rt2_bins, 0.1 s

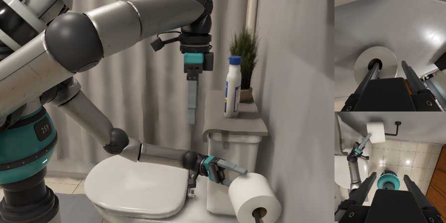R 447 14 500, 0 0 -100, 0 -100 0, 80. L 603 160 233, 76 -64 11, -28 -18 94, 66. Camera 478 -643 742, -13 93 -35, 99 14 0

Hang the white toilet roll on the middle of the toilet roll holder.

0 128 128 128 128 128 128 0 126 129 127 128 128 128 45
